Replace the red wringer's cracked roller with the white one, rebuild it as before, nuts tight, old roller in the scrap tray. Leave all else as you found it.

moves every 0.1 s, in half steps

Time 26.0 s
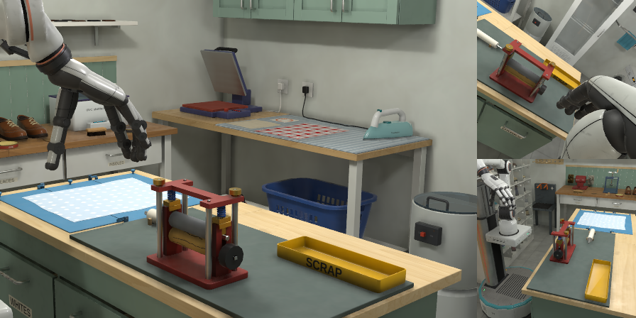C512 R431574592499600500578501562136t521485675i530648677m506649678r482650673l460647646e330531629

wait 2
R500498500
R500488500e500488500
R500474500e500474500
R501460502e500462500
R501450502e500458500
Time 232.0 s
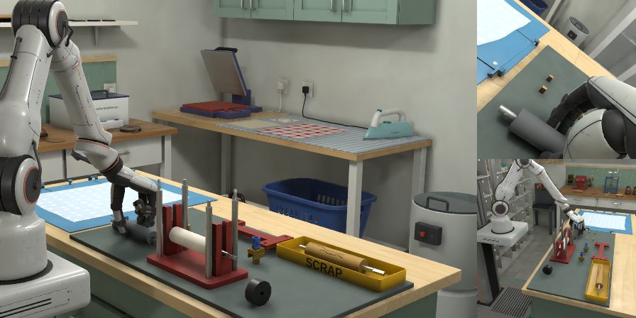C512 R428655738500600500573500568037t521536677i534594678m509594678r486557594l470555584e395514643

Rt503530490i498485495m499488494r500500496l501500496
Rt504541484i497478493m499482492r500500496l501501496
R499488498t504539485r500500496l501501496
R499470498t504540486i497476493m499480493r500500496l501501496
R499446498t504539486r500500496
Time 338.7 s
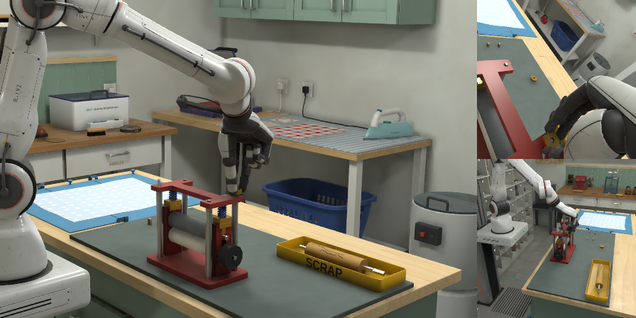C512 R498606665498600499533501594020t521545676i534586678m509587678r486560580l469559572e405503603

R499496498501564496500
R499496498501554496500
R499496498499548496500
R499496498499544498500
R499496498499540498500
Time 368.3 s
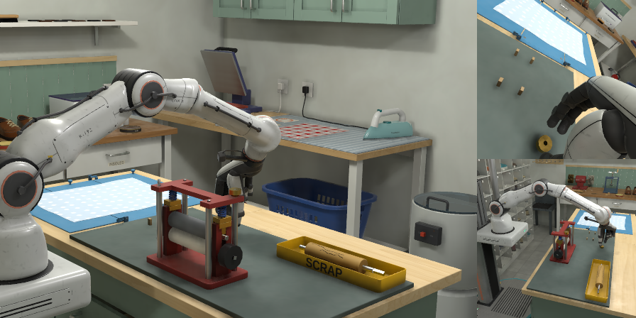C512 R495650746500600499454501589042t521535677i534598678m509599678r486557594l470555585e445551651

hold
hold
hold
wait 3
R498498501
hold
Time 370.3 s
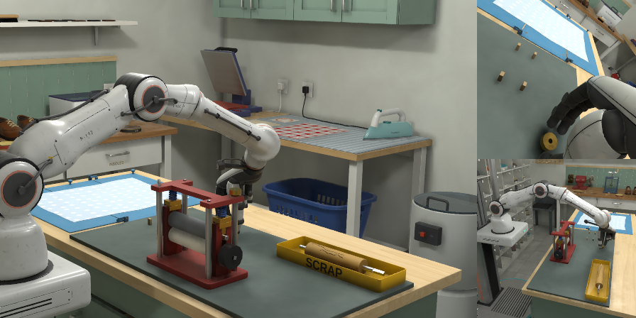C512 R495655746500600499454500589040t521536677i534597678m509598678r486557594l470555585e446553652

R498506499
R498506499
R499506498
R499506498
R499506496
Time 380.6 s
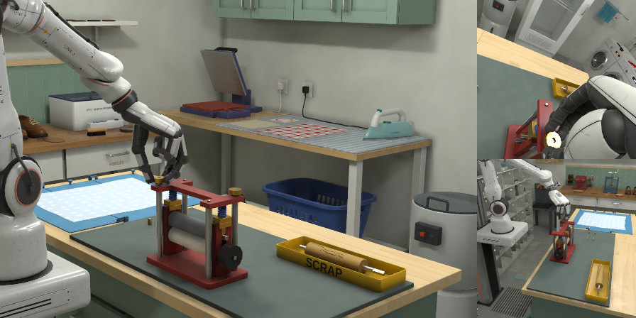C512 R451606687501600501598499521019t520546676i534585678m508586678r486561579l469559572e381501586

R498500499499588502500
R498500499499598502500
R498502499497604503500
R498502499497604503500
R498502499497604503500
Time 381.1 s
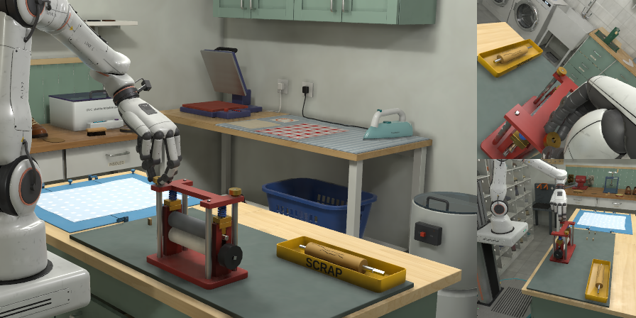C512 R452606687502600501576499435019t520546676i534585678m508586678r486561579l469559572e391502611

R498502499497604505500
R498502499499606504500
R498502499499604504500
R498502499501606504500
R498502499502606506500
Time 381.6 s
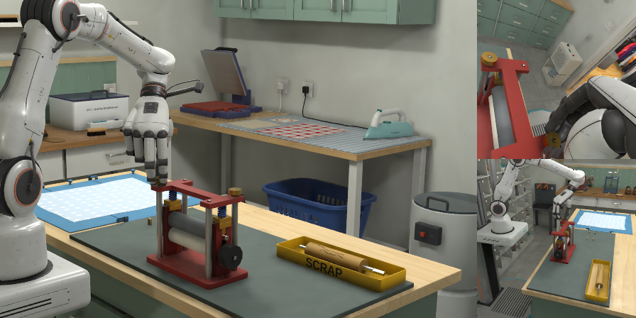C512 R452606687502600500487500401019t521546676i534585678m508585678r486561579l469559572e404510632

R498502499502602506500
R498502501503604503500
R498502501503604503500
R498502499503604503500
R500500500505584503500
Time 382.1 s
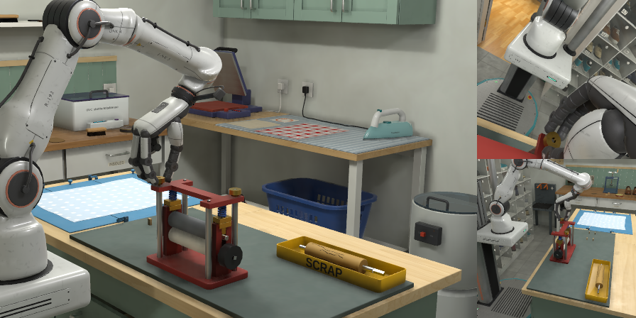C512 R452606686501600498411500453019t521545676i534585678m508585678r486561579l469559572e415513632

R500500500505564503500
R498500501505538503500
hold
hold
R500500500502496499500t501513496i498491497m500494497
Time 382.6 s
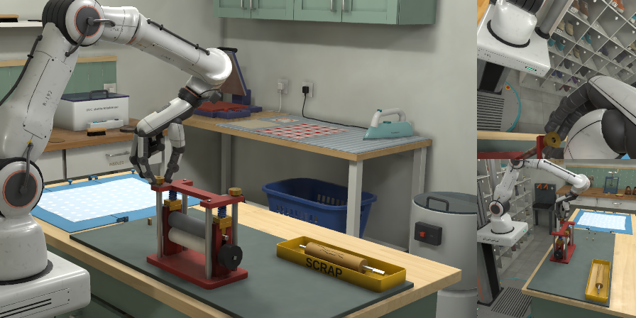C512 R452606686500600499403500475019t521545676i534585678m508585678r486561579l469559572e416512628

R501500502502490499500t500505499i499497499m500498499
R501498502502478499500t500499500i500501500m500501500
R500498500502464499500i500501500m500501500
R500500500500448500500t499498500i500501500m500501500
R498500501500432500500t499497500i500501500m500502500
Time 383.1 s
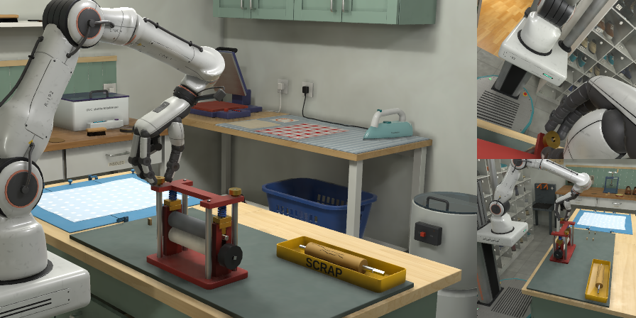C512 R452606687500600500416500446023t521544677i534589679m508587678r486561579l469559572e415513631

R498498499500412500500t500495500i500505500m500506500r500499501l500499501
R498498499500398500500t500494500i499509499m500510500r500498506l501498505
R498498499498392501500i499507499m501508500r500498505l500498504
R498496499498388499500i500503499m501503500r500498509l501498507
R495496497498390499500
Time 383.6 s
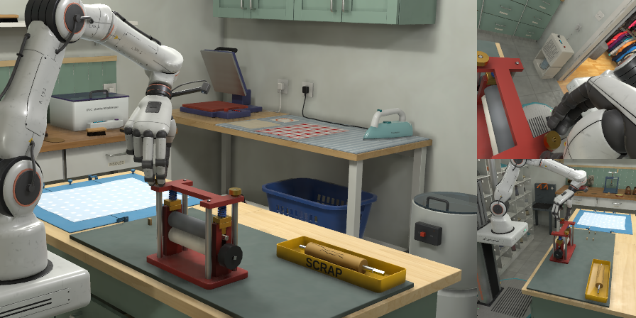C512 R452605687500600501496501400038t521537676i534596678m509597678r486558588l469556579e406510633

R495496497498390499500i500499500r500499506l500500504
R497496497499390498500m500499500l500500502
R497496497499390498500r500500503l501500502
R497496497499388498500l501500502
R497496497500390500500l501500502
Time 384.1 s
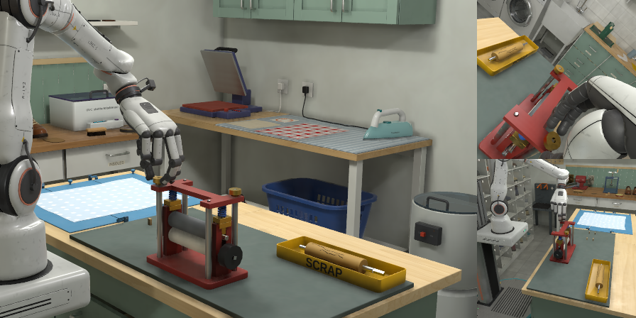C512 R452605687500600500584500445038t521537677i533596678m509596678r486557593l470556583e392502614

R499496496500394500500l500499502
R499496496499396498500
R498496494501402498500
R498496494502412499500
R499496496502424499500
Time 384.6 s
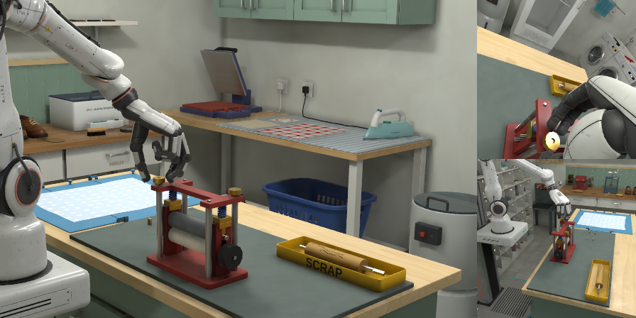C512 R451605687499600499595501530038t521537677i533596678m509596678r486557594l469555585e382501588

R499498498504436499500
R501498496504446499500
R503498495502454499500
R503496497502458499500
R501498498502462499500
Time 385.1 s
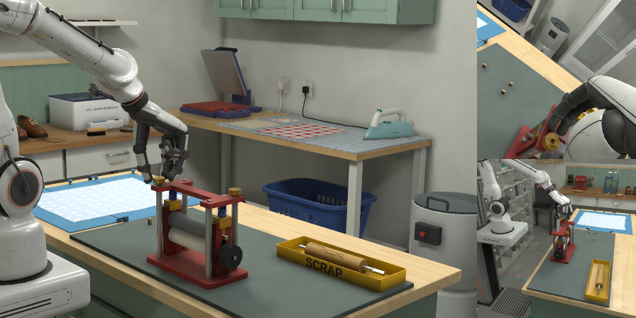C512 R451605687500600499572501570038t521537677i533596678m509596678r486557594l469555585e376502583

R501498498502466499500
R501498498502466499500
R503498497500466500500
R503500497500464500500
R502500499500464500500
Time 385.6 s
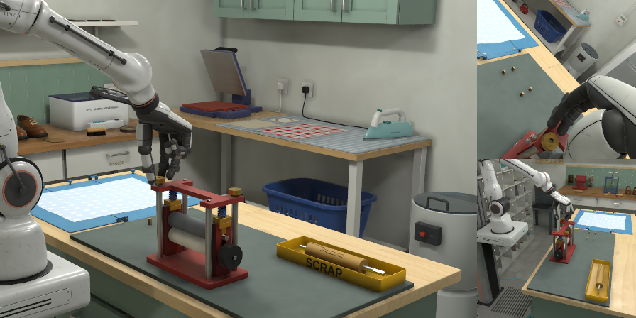C512 R451605686500600499545501589038t521537677i533596678m509596678r486557594l469555585e375502585

R502498499502462499500
R501498498502458501500
R501500498501452502500
R502500499501446502500
R500502500501438502500
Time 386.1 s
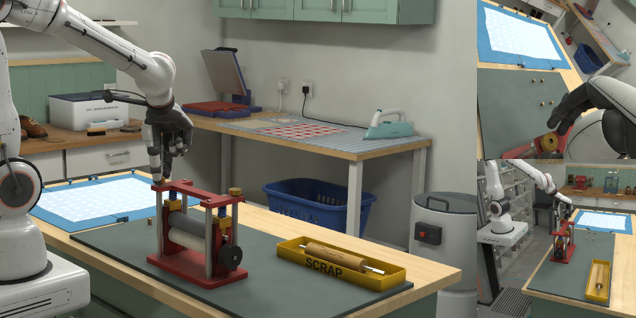C512 R451605687501600500502500600038t521537677i533596678m509596678r486557594l469555585e381501593

R500502500500430500500
R502502499498422501500
R501502498499412502500
R501502498497404503500
R499504498497396503500
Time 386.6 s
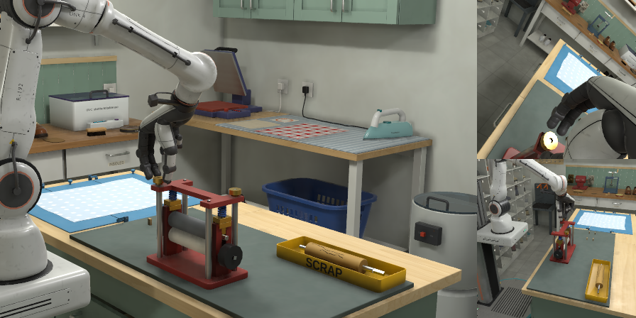C512 R452605687502600501428501570038t521537677i533596678m509596678r486557594l469555585e400502607

R500504500497410503500
R499502498497430503500
R499500496497462503500
hold
R499500496496498501500
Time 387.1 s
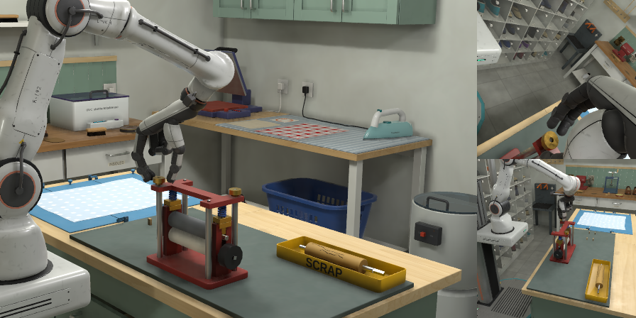C512 R452605687500600501406500533038t521537677i533596678m509596678r486557594l469555585e411506617

hold
Rt500501500i500499500m500498500
Rt500507500i500494500m500493500
Rt500512500i500489500m500488500
Rt500511500i500489500m500489500
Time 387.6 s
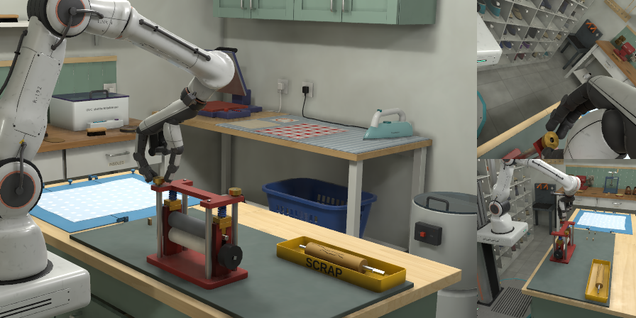C512 R452605687500600500406500533022t521544677i534589678m509587678r486557594l469555585e411507618

Rt500502499i500499499m500499499
R499500498t501508497i499498498m499499498r500500497l501501497
Rt502515495i499495498m499496497r500500496l501501496
Rt502515495i499493498m500494497r500500496
Rt501515496i499491498m500493498r500500496l501501496
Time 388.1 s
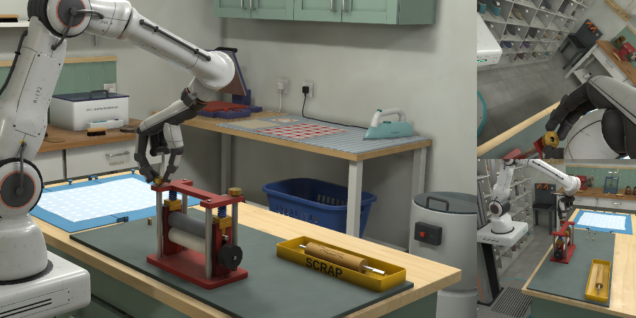C512 R452605687500600500406500533020t522546676i534589678m509586677r486557589l470556581e411507618

R497498497500510500500r500500496
R498496494500522500500r500501496l501501497
R498496494500540500500m500495498r500501496l500501497
R499496496499556498500t503515496r500501496l500501497
R499496496501576498500
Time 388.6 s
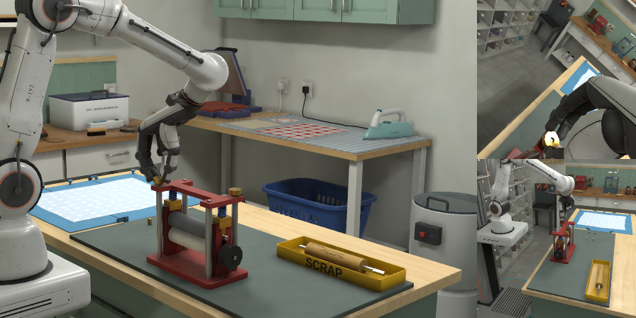C512 R452605687500600498423501563019t520546676i534588678m509586677r486558583l470558575e406504613

R499496496501592498500m500494497r499501497l500501497
R499496496502598499500
R499496496503592497500
R499496496503584497500r500502498
R497494497503574497500
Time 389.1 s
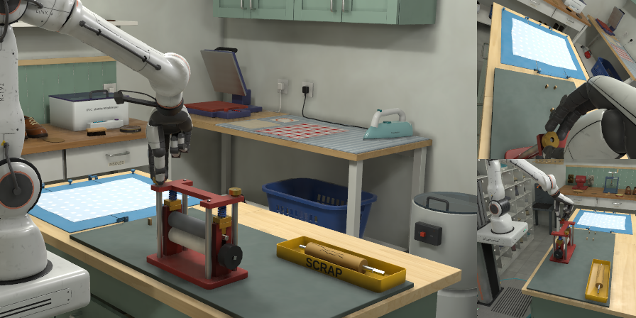C512 R451606686499600499495501600019t520547676i534588678m509586677r486560580l469559573e386500597

R498496499501564498500
R498496499501558496500
R498496499501550496500
R498496499501544498500
R499496498501538498500t504515496r499501500
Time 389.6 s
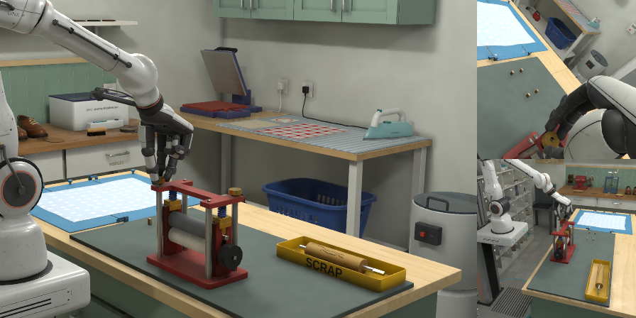C512 R451606686499600499543501590019t520547676i534588678m509586677r486560580l469559573e376502587

R499496498499536498500
R498496501499536498500
R498496501499536498500i498491497
R498496501499534498500
R498496501499534498500
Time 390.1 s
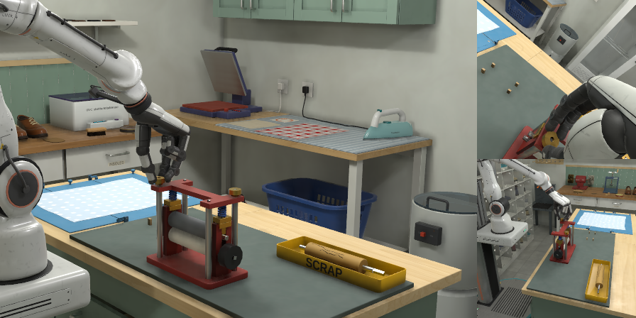C512 R451606686499600499570501572019t521547676i534588678m509586677r485561580l469559573e375502583

R498496501499536498500
R498496501499540498500
R498496501500546500500
R498496501500556500500
R499498502499566498500
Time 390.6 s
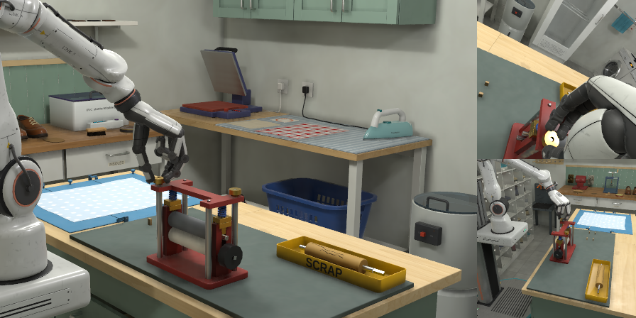C512 R451606686499600500594501534019t521547676i534589678m509586677r485561580l469559573e379502584

R499498502498576499500
R501498502498588499500
R501498502498598499500
R501498502498604499500
R501500502498606501500
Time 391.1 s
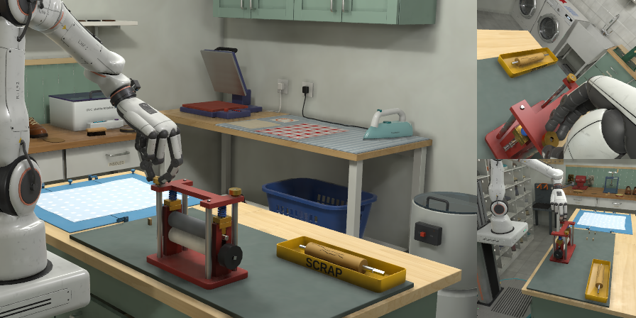C512 R451605686501600501586500450019t522547676i534589678m509586677r485561580l469559573e389501605

R502500501498606501500
R502500499498604501500
R504500499499604502500
R504500499499604502500
R503500497499604502500
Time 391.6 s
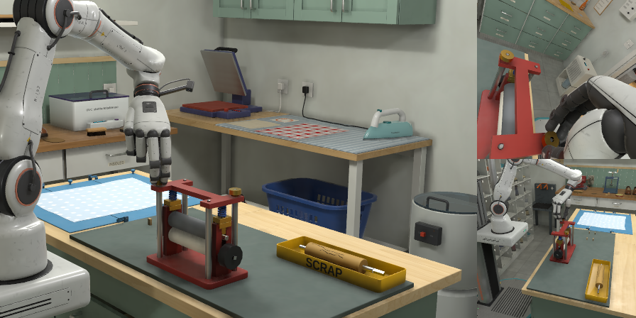C512 R451605687501600500506500400019t521547676i534589678m509586677r485561580l469559573e401508630

R503500497499604502500
R503500495501604502500
R503500495501606502500
R503498495502604501500
R503498495502602501500i498490497m499495498l500500499
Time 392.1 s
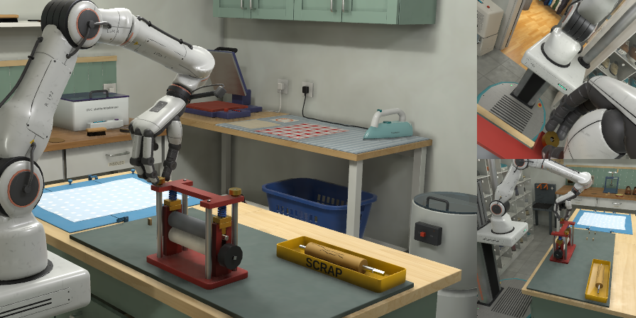C512 R452605687501600499421500438019t521547676i534588678m509586677r485561580l469559573e414513634

R500498494502588501500
R500498494502568501500
R501498496502538501500
R499498496
hold
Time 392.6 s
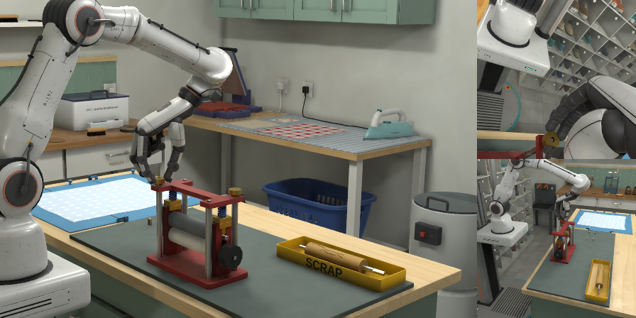C512 R452606687500600499403500475019t521547676i534588678m508586677r485561580l468559572e416512628

hold
R499498496500496500500t502508497i499495498m500497499
R499498496500490500500t500501500i500499500m500499500
R499498496500478500500t500499500i500501500m500501500
R499498498500466500500t500499500i500502500m500502500
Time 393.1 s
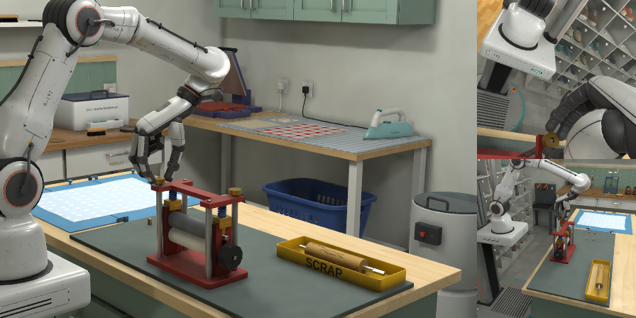C512 R452605687500600500407500464022t521544677i534589678m508587677r485561580l468559572e416512629

R499498498500452500500t500499500i500502500m500503500
R498498499500436500500t500498500i500503500m500503500
R497498497498416499500t500493500i500506500m500507500r500499502l500499502
R497500497498398499500t500492500i500504500m501508500r500500506l501497507
R498498499498392499500t500495500m501505500r500498505l501498505
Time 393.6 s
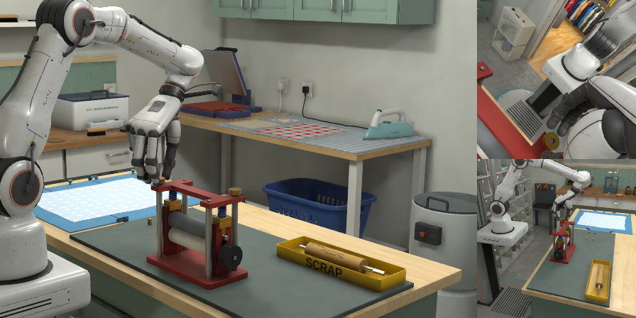C512 R452605687500600500457500410037t521537676i534595678m509596677r485560584l469557576e411512634

R498496499498392499500t500499500r500497509l501498508
R498496499498392499500
R498498499499392498500r500501504l501499506
R497498497499392498500r500500503
R497496497499390498500
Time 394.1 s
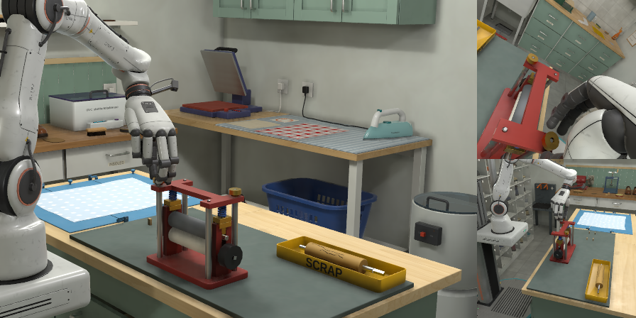C512 R451605687500600499555499416038t521537676i534595678m509596677r486558592l469555584e397505624

R499496496501392498500
R499496496502392499500r500499501
R499496496502394499500r500500501
R499496496502398499500
R499498496504404499500
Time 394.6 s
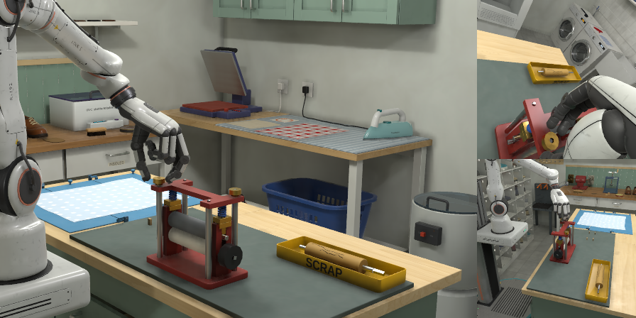C512 R451605686500600498600500501037t521537676i534595678m509596677r486557594l469555585e386500596

R499496496504412499500
R499496498504422499500
R499496498504438501500
R501498498504448501500
R501496498504456499500
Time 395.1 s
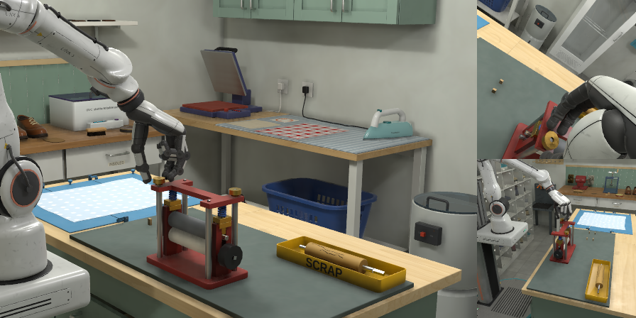C512 R451605686500600498580501560037t521537676i534595678m509596677r486557594l469555585e377502583

R502496499504460499500
R502498499504464501500
R504498499502466501500
R504498499502466501500
R502498499502468501500
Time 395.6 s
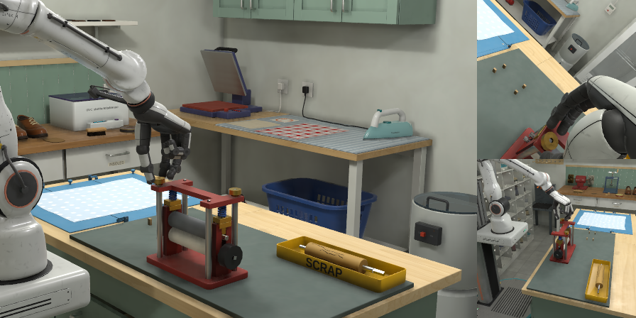C512 R451605686501600498555501584037t521537676i534595678m509596677r486557594l469555585e375502584

R501498498502466501500
R501498498502464501500
R502500499501462502500
R502500499500456500500
R502500499500450500500
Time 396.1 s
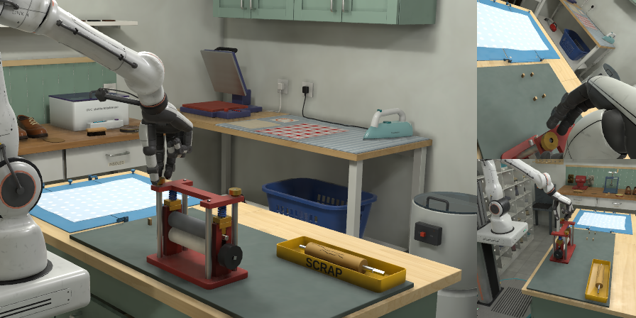C512 R451605686501600499520501598037t521537676i534595678m509596677r486557594l469555585e377501589

R502500499501444502500
R502500499501438502500
R502500499501428502500
R501502498499418502500
R501504498499410502500
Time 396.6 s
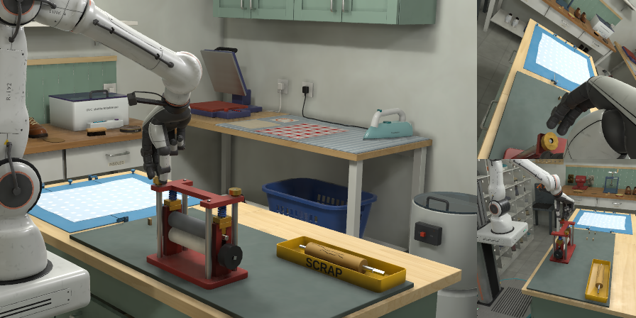C512 R451605686502600500454501589037t521537676i534595678m509596677r486557594l469555585e392501601

R502504499499402502500
R502504499497398503500
R501504498495418504500
R499502498495440504500
R499500498497470503500
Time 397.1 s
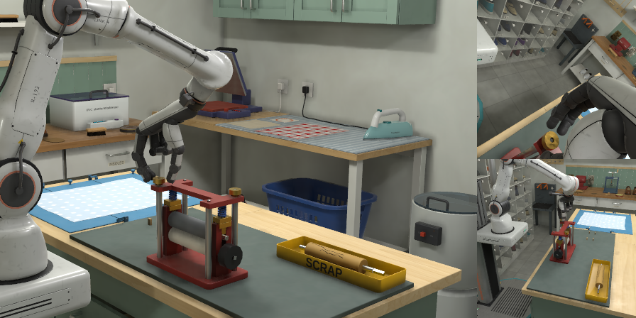C512 R452605687501600500406501535037t521537676i534595678m509596677r486557594l469555585e410506616

hold
hold
R499498496498500501500
hold
hold
Rt500503500i500497500m500498500
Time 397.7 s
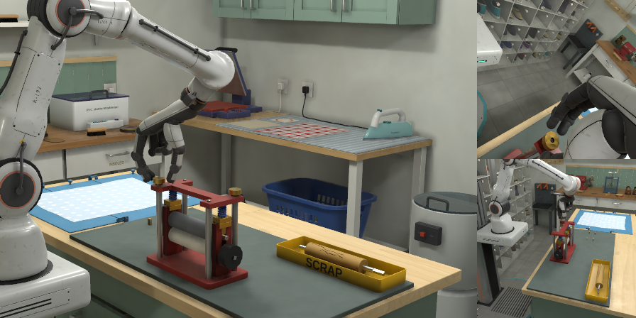C512 R452605686500600499406500533037t521537676i534595678m509596677r486557594l469555585e411507618

Rt500509500i500492500m500492500
Rt500511500i500489500m500489500
Rt500510500i500490500m500489500
Rt501501500i499500500m500501500r500500499l501500499
Rt501508497i498499498m499499498r500500497l501501497
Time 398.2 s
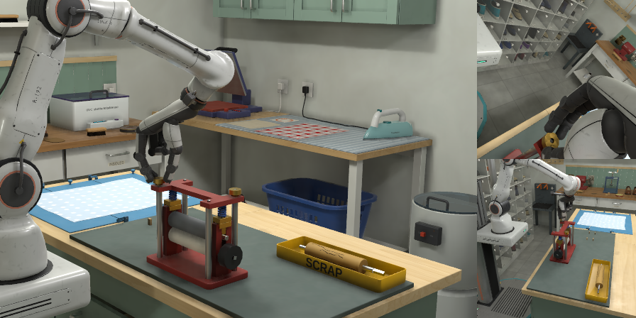C512 R451605686500600499406500533021t521545677i534586679m509588679r486557594l470555585e411506618

Rt502514494i498495497m499496496r500500496l501501496
Rt502515495m500494497r500500496l501501496
R498498499500502500500t501509498m500495499r500500496l501501496
R498498499500512500500i499494499r500500496l501501497
R498498499502526499500r500501496l500501497
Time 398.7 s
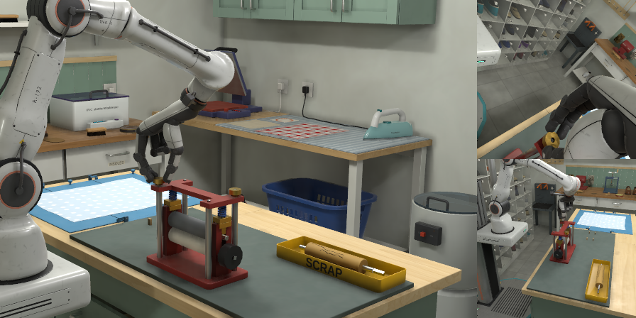C512 R452606686500600499407500537020t521546676i533587677m509588677r486557587l470557578e411506617

R499498498502544499500r500501496l500501497
R499498498502562499500t501511497r500501496l500501497
R499498498502582499500t501513496i499494498m500495498r500501496l500501497
R499498498501594498500t501515496i499493498l500501497
R499498498501596498500i499492498m500494498r499502498l500501498
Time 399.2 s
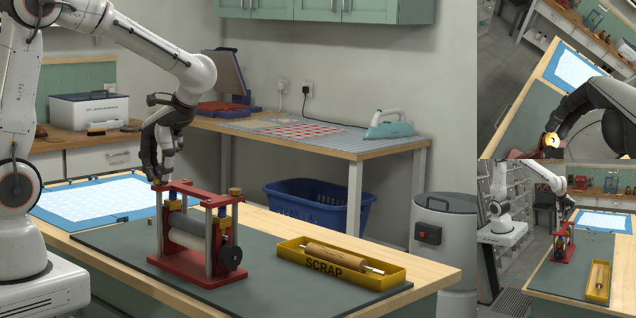C512 R451606686499600498448501585019t521546676i534587678m509587677r486559581l469559573e398502605

R499496498503590497500r499502498
R499496498503578497500
R499496498503568497500
R499498498501558496500
R499498498499554496500
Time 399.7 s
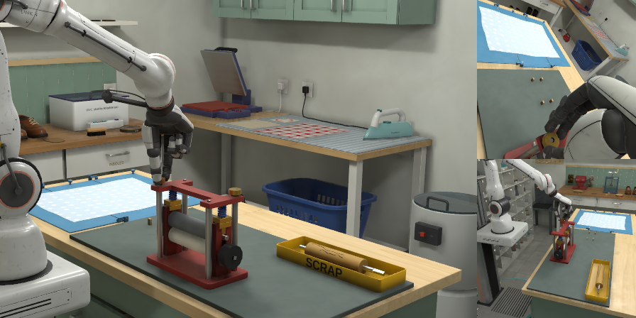C512 R451606686499600499517501599019t520547676i534587678m509587678r486560580l469559572e379501592

R500498500499548498500
R500498500501542498500
R499498498501538498500
R499498498500536500500
R500498500500534500500
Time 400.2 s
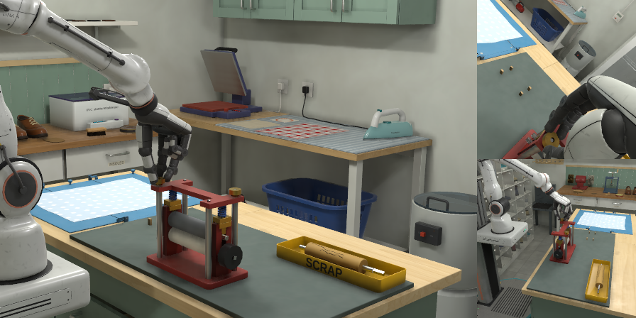C512 R451606686500600499554501584019t520547676i534587678m509588678r486560580l469559572e375502584

R500498500500534500500
R500498500499534498500
R500498500499536498500
R499498498500538500500
R499498498500542500500t504514496i498492497m500494497r500501499
